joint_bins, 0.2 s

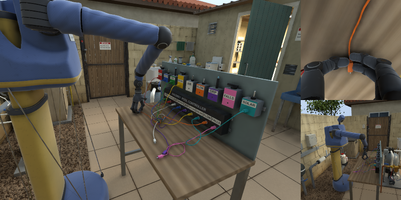R joints 85 3 -125 98 -55 -9 -32, 589 119 1, -1 0 -100, -81 -58 0, 3, tips 0 -16 157, 15 5 159, -15 14 159. Torso joints 867. Base. Camera 278 -1074 550, 31 89 -33, 94 -33 2

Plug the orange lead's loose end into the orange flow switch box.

131 129 130 132 126 129 130 0 128 127 129 128 129 130 128 129 129 128 128 128 128
